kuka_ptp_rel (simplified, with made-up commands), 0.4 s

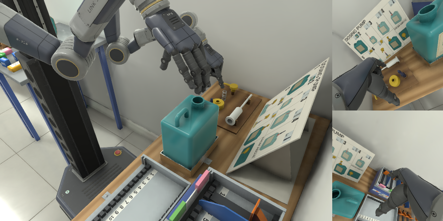R joints -37 64 8 72 -26 -100 18, 585 47 398, 0 0 -100, 100 0 0, 96, tips 15 -12 123, 21 106 124, 4 106 125, -13 107 122, -28 104 102. L joints 30 9 5 101 18 -78 -29, 444 372 144, 0 -3 -100, -100 -9 1, 72, tips 15 12 123, 15 -106 124, 6 -43 75, -10 -40 66, -22 -39 60. Torso joints 692. Base. Camera 878 -307 694, -53 53 -66, 74 67 -5

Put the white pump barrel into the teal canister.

L: PTP_REL {A1 -0.02, A2 0.84, A3 -0.10, A4 -0.39, A5 -0.68, A6 -0.06, A7 -0.44}
L: GRIP(71.3)
